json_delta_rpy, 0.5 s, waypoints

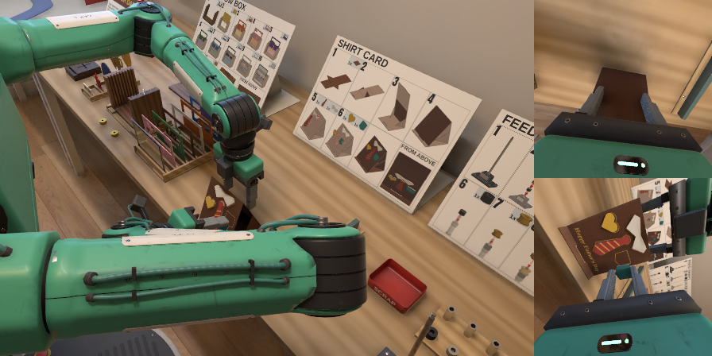R 426 -30 88, 87 24 -43, 45 -1 89, 28. L 504 41 91, 0 1 -100, 27 -96 -1, 70. Base. Camera 266 -572 751, 33 65 -68, 90 -44 1

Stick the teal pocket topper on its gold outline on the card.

{"right": {"position": {"x": -1.5, "y": 15.7, "z": -3.2}, "rotation": {"roll": -6.2, "pitch": -3.7, "yaw": 4.3}, "grip": 0.24}, "left": {"position": {"x": 0.0, "y": 0.3, "z": 0.1}}}
